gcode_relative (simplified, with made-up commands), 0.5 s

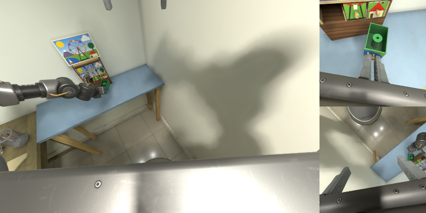R 440 31 570, 0 0 -100, 0 100 0, 110. L 654 366 71, 70 2 -71, 2 -100 0, 8. Base. Camera 120 -3 638, 55 -3 -84, -6 -100 0

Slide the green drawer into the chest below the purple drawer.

T2 G91 G1 X-15.0 Y49.9 Z24.2 A0.3 B-0.5 C25.0 S5.3
